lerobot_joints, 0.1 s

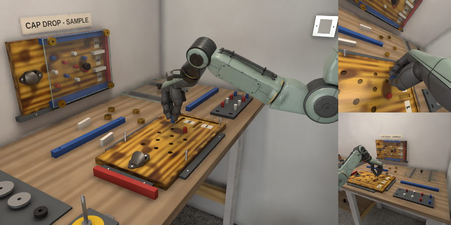R joints -52 10 104 -23 -85 38, 464 383 72, -1 1 -100, 98 18 -1, 3, tips 19 44 148, 31 66 150, 8 66 149, -14 52 67. Torso joints 741. Base. Camera -375 684 455, 87 -30 -39, -32 -95 0
{"j1.pos": -51.7, "j2.pos": 9.5, "j3.pos": 104.1, "j4.pos": -23.0, "j5.pos": -84.8, "j6.pos": 37.8, "grip.pos": 3, "thumb_x.pos": 19.1, "thumb_y.pos": 43.8, "thumb_z.pos": 148.2, "index_x.pos": 30.6, "index_y.pos": 65.8, "index_z.pos": 149.7, "middle_x.pos": 7.5, "middle_y.pos": 66.2, "middle_z.pos": 149.4, "ring_x.pos": -13.8, "ring_y.pos": 52.2, "ring_z.pos": 67.2, "t1.pos": 741.2, "forward.pos": 0.0, "left.pos": 0.0, "turn_left.pos": 0.0}

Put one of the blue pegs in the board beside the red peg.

{"j1.pos": -51.7, "j2.pos": 8.8, "j3.pos": 102.1, "j4.pos": -22.9, "j5.pos": -81.8, "j6.pos": 39.0, "grip.pos": 0, "thumb_x.pos": 20.1, "thumb_y.pos": 52.8, "thumb_z.pos": 145.7, "index_x.pos": 29.8, "index_y.pos": 61.1, "index_z.pos": 148.0, "middle_x.pos": 7.3, "middle_y.pos": 61.6, "middle_z.pos": 147.2, "ring_x.pos": -13.8, "ring_y.pos": 52.3, "ring_z.pos": 67.2, "t1.pos": 741.3, "forward.pos": 0.1, "left.pos": 0.0, "turn_left.pos": 0.0}
